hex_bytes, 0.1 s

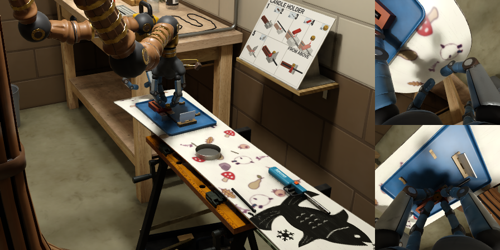R -68 802 1818, 0 100 0, -80 0 -61, 31, tips 0 -25 179, 25 0 179, 0 26 179, -26 0 179. L -188 840 2034, -7 99 12, -86 0 -50, 26, tips 0 23 163, 146 0 158, 0 -23 163, -142 0 161. Base. Camera 1654, 0 44 90, 100 0 0

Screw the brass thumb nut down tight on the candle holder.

8068048317FA8126DBDA780081D7FB7E58008008007E5800818800800800800800800800800DDF800800800800800800800800800800800800800800800
